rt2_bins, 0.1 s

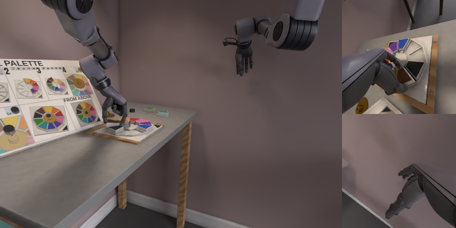R 505 -191 241, 0 -17 -99, 98 -22 4, 96, tips 15 -12 123, 26 105 124, 5 106 125, -16 106 122, -40 102 103. L 229 363 41, -4 16 -99, -40 90 16, 28, tips 15 -16 124, 23 -73 126, 5 -45 62, -12 -43 56, -28 -40 51. Base. Camera -554 112 286, 97 3 -25, 4 -100 5

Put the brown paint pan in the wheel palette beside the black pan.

0 128 128 128 128 128 128 0 128 128 128 128 128 128 128 128 128 128 128 128 128 128 128 128 127 127 127 127 128 221 128 128 128 128 128 128 128 128 128 128 128 128 128 128 128 128 128 128
